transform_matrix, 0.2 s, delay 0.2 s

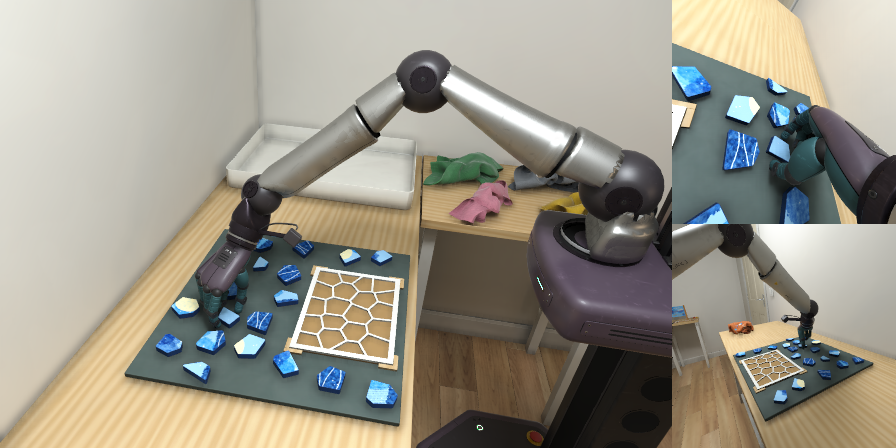R 689 108 27, 1 3 -100, 43 90 3, 23, tips 16 20 124, 16 73 125, 6 43 74, -10 40 66, -21 39 60. Base. Camera 401 736 659, 12 -84 -53, -98 -18 5
matrix: -0.901 0.434 0.007 0.689 0.434 0.900 0.026 0.108 0.005 0.026 -1.000 0.027; gripper: 0.023; thumb: 0.016 0.020 0.124; index: 0.016 0.073 0.125; middle: 0.006 0.043 0.074; ring: -0.010 0.040 0.066; little: -0.021 0.039 0.060
base: 0.000 0.000 0.000

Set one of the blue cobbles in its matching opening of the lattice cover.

matrix: -0.901 0.433 0.006 0.690 0.433 0.901 0.027 0.108 0.006 0.027 -1.000 0.028; gripper: 0.018; thumb: 0.015 0.025 0.124; index: 0.015 0.069 0.125; middle: 0.006 0.044 0.074; ring: -0.010 0.040 0.067; little: -0.021 0.039 0.059
